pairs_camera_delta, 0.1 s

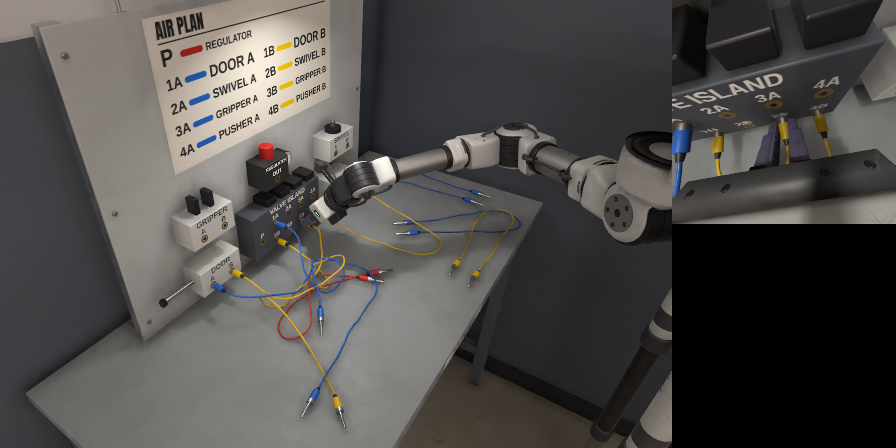R -70 -8 1187, -56 39 73, 57 -46 68, 13. Base. Camera 1576, 0 -82 -57

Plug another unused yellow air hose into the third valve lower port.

position x=+0 y=+0 z=+0 rotation rx=+0.1 ry=+0.0 rz=+0.0 grip=+15
